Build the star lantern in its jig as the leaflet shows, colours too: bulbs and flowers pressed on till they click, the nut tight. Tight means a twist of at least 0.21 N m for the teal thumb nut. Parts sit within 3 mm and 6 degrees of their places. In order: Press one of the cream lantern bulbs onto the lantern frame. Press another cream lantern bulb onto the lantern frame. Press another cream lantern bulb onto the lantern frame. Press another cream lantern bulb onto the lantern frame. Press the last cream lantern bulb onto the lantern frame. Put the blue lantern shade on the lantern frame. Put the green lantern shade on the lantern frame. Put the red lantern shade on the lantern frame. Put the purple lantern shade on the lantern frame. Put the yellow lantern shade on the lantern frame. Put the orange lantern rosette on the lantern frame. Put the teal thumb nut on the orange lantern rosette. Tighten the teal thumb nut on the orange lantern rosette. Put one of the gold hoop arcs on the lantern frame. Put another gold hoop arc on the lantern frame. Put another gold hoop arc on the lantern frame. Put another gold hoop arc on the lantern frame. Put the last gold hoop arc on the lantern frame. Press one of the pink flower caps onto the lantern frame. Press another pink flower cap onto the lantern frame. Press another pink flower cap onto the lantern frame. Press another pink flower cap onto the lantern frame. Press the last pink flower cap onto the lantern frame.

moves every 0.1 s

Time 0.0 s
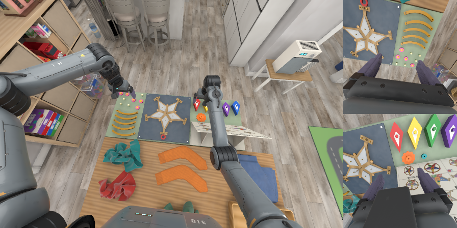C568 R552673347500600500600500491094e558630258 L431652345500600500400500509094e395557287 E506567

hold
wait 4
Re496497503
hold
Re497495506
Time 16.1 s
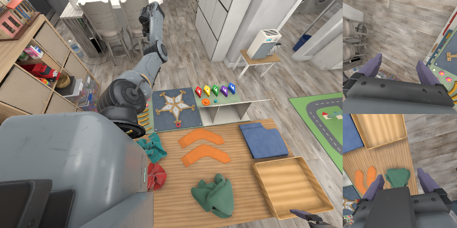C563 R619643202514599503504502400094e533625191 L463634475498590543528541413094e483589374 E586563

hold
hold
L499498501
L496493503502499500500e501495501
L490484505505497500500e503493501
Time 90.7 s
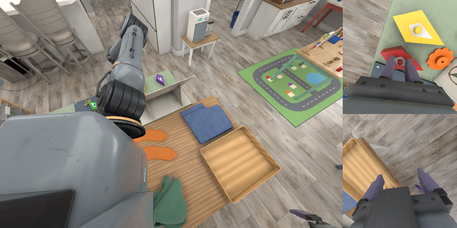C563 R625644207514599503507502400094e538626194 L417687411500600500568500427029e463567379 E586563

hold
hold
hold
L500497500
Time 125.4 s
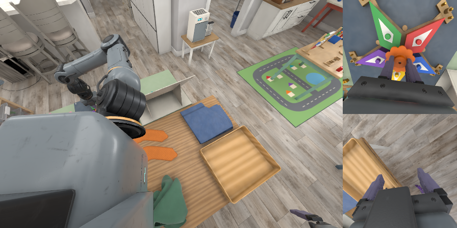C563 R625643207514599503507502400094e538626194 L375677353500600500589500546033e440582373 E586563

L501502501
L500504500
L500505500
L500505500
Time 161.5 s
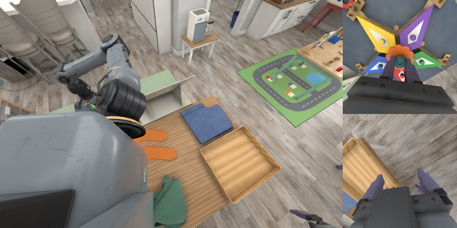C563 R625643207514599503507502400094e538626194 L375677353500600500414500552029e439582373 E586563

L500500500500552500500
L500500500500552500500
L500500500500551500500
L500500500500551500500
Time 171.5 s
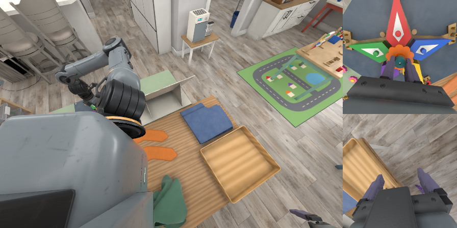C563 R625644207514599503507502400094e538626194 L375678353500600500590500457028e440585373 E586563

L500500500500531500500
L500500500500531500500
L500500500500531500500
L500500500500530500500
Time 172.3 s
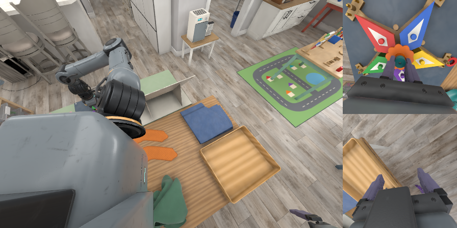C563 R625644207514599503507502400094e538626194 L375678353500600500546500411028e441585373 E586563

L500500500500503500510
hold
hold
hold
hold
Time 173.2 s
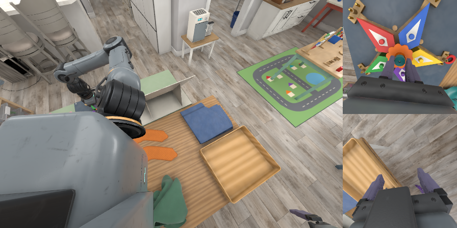C563 R625644207514599503507502400094e538626194 L376674353500600500543500410030e442583374 E586563

L519473510500505500500
L533480516500508499500
L544490521500510499500
L548498523500511500500
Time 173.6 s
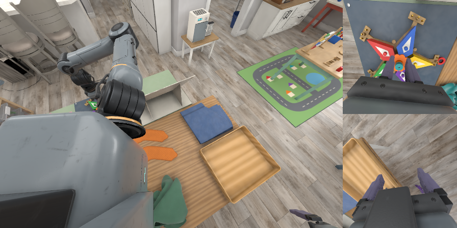C563 R625644207514599503507502400094e538626194 L386666358500600500535500406030e454571378 E586563

L549502524500511500500
L550503524499511500500
L550504524499512500500
L549505524500512500500
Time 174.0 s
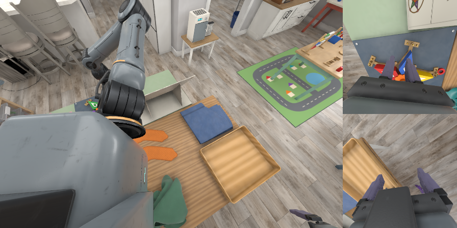C563 R625644207514599503507502400094e538626194 L407666369500600500518500402030e469553378 E586563

L546505522500511500500
L542505520500510500500
L530504515500507500500
L517502508500504500500
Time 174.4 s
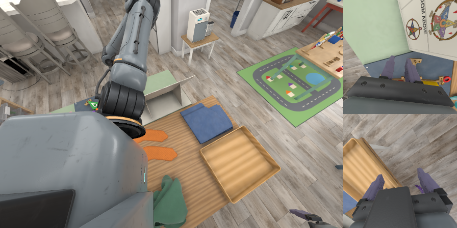C563 R625644207514599503507502400094e538626194 L426669379500600500502500400030e478544375 E586563

L507501503
L502500501
hold
hold
hold
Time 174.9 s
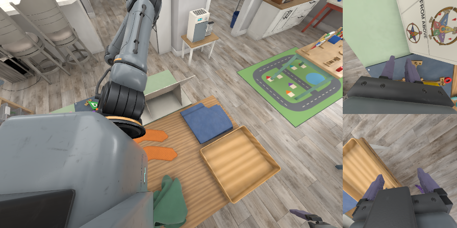C563 R625644207514599503507502400094e538626194 L429669380500600500499500400030e479544375 E586563

B496499504
B486496513
B475492525
B464488536
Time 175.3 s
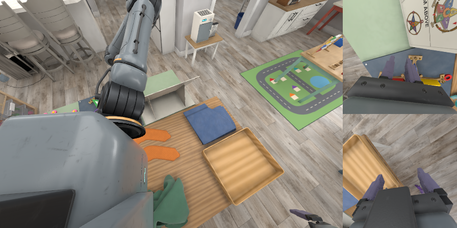C563 R618643205514599503506502400094e531626193 L425669380500600500499500400030e474543374 E586563

B455485544
B448482551
B444480556
B441478559
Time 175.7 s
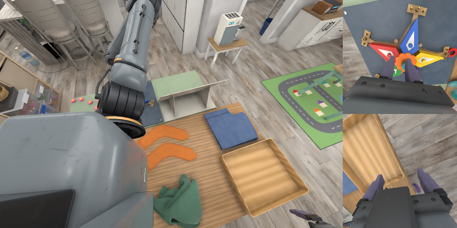C563 R618645209514599503507502400094e532628196 L422670382500600500500500400030e472545376 E586563

B439478560
B440479560
B444480557
B449482551
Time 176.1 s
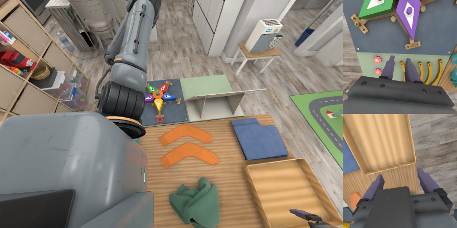C563 R615643204514599503507502400094e529625191 L419667377500600500500500400030e470542372 E586563

B456485543
B466488534
B476492525
B487496514
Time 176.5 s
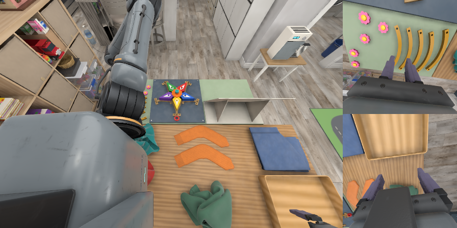C563 R622644204514599503506502400094e536626192 L428669379500600500499500400030e478544373 E586563

hold
hold
hold
hold
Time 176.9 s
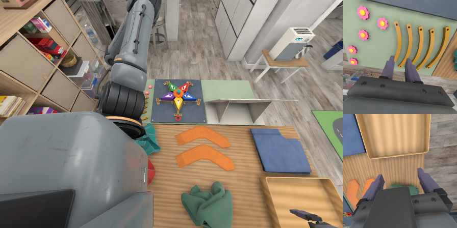C564 R620648201514599503506502400094e533631189 L427674377500600500498500400030e476548371 E586563

hold
hold
hold
L500500500500497500500
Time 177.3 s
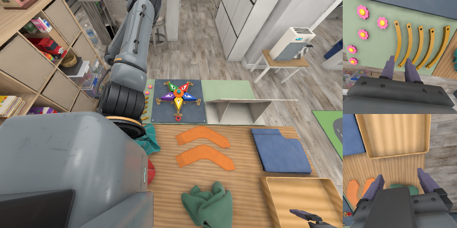C564 R620648201514599503506502400094e533631189 L426674377500600500498500400030e476548371 E586563

L500500500500494500500
L500500500500486500500
L501500500500478500500
L501500501500472500500
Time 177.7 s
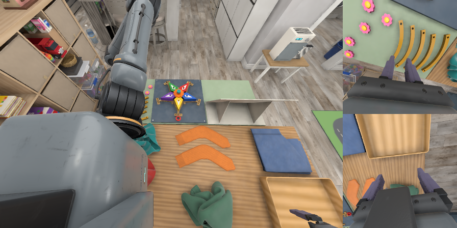C564 R620648201514599503506502400094e533631189 L427674377500600500519500402030e476548371 E586563

L500500501500469500500
L500500501500469500500
L501500500500469500500
L501500500500468500500
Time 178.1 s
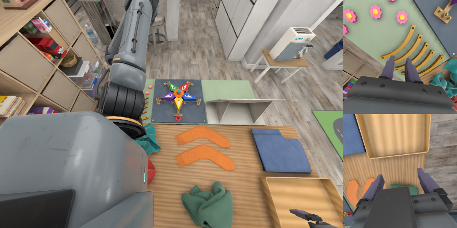C564 R620648201514599503506502400094e533631189 L427674377500600500557500418030e474546370 E586563

L500500500500468500500
L500500501500469500500
L501500501500469500500
L501500500500468500500e501499500
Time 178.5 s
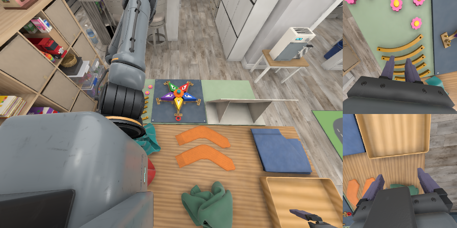C564 R620648201514599503506502400094e533631189 L427674377500600500591500459030e473545370 E586563

L500500500500468500500
L500500500500469500500
L501500501500469500500
L501502501500468500500e501502500
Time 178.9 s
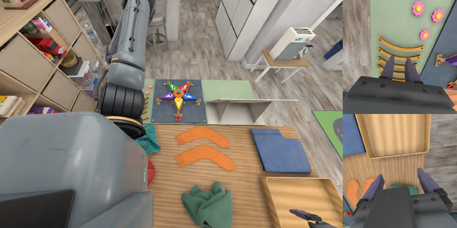C564 R620649201514599503506502400094e533631189 L427674377500600500600500500030e473545370 E586563

L501505501500468500500e503507502
L500509500500468500500
L500513500500469500500
L500515500500469500500
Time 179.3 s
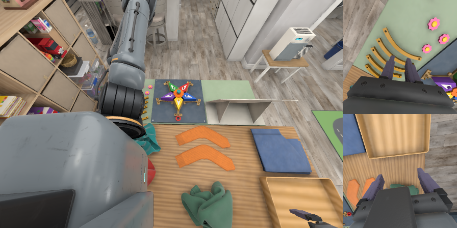C564 R620649201514599503506502400094e533631189 L427678377500600500585500552030e472548371 E586563

L501515501500468500500e497513504
L501515501500468500500e498514504
L501515500500468500500
L501515500500469500500
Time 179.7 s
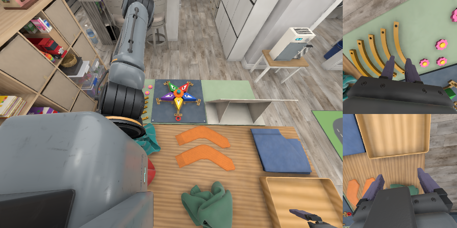C564 R620649201514599503506502400094e533631189 L428684378500600500556500583030e469553373 E586563

L501515501500469500500e497512503
L501515500500471500500
L500513500500475500500
L500509500500483500500
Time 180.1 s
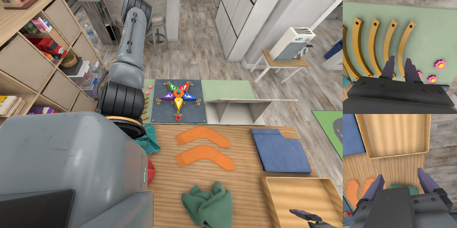C564 R620649201514599503506502400094e533631189 L428691378501600500510500600030e467557374 E586563

L500504500500490501500
hold
L500501500
hold
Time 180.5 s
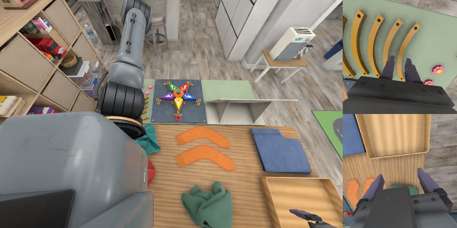C564 R620649201514599503506502400094e533631189 L428692378500600500501500600030e467558374 E586563

L500500500
hold
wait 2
L501500500
hold
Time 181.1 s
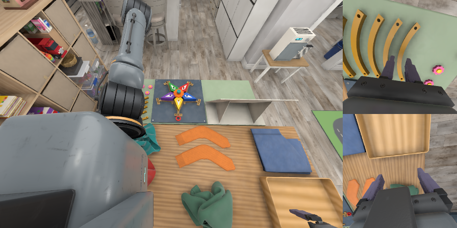C564 R620649201514599503506502400094e533631189 L428692378500600500501500600030e467558374 E586563

hold
hold
L499505500
L499511500
L499515500
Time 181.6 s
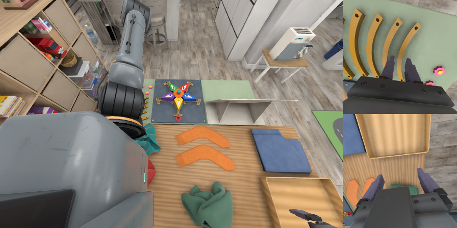C564 R620649201514599503506502400094e533631189 L428694378500600500501500600030e466560374 E586563

L499514500
L500512500
L500508500
L500505500
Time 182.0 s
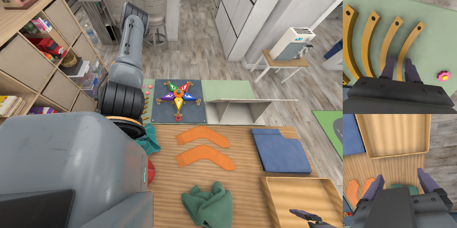C564 R620649201514599503506502400094e533631189 L428700378500600500501500600030e464564375 E586563

hold
hold
L500499500
L500499500500500500470
hold
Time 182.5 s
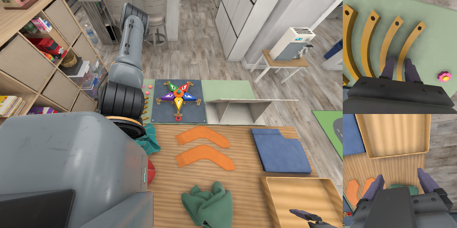C564 R620649201514599503506502400094e533631189 L428700378500600500501500600030e463564375 E586563

hold
hold
hold
hold
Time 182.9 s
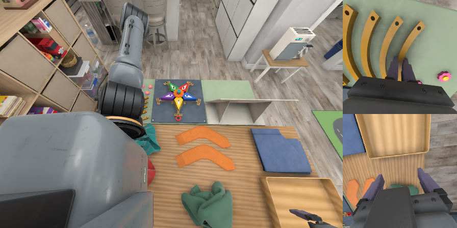C564 R620649201514599503506502400094e533631189 L428700378500600500501500600014e463564375 E586563

hold
L500496500
L502491501500502500500
L507481505500507500500
L514473508500514500500
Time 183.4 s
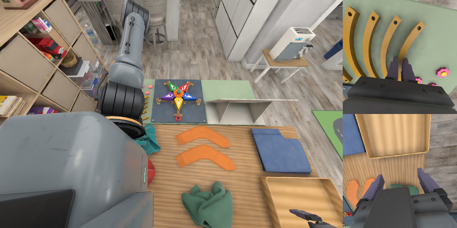C564 R620649201514599503506502400094e533631189 L429696379500600500506500600014e466560374 E586563

L522468513500523500500
L528468516500529500500
L530469518499532500500
L531472518499532500500
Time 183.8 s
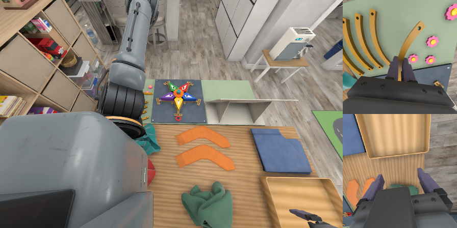C564 R620649201514599503506502400094e533631189 L439683384500600501540500592014e476547370 E586563

L530481518500532500500
L531491518500533499500
L531497518500533499500
L531499519500532500500
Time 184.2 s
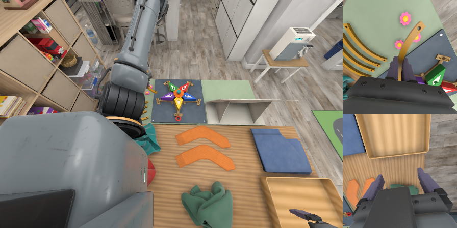C564 R620649201514599503506502400094e533631189 L454676393500600500583500556014e484542367 E586563

L531500518500532500500
L531499518500532500500
L531499519500533500500
L531500519501533500500
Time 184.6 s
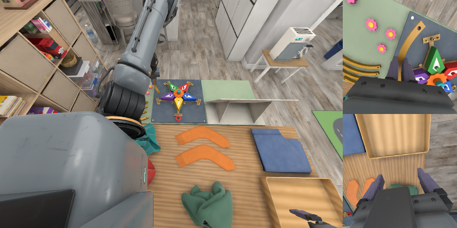C564 R620649201514599503506502400094e533631189 L466676401500600500599500516014e491544365 E586563

L531500518501532500500
L531500518500532500500
L531500519500533500500
L531501519500533499500
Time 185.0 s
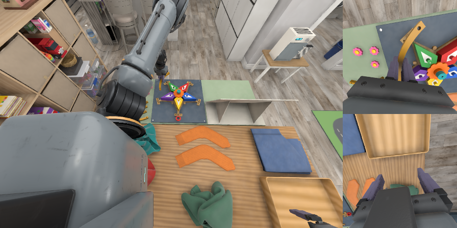C564 R620649201514599503506502400094e533631189 L481676410499600500592500460014e499547364 E586563

L531504518500532499500
L531508518500532500500e509516500
L531510518500532500500
L530512519501532500500
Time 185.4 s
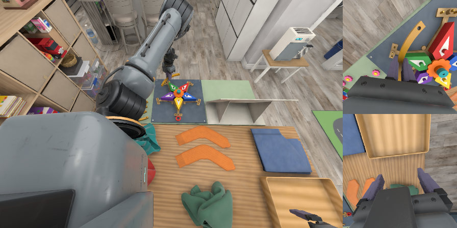C564 R620648201514599503506502400094e533631189 L495679418500600499562500421014e503555364 E586563

L530512519501533500500
L531512518500533499500
L529512517500530499500
L525512515501526500500
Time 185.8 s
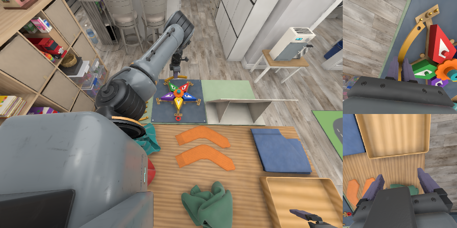C564 R620648201514599503506502400094e533631189 L508685426500600500517500401014e505567365 E586563

L517512510501517500500
L509511505500509499500
L503508502500504499500
L501504501500501500500e502510499
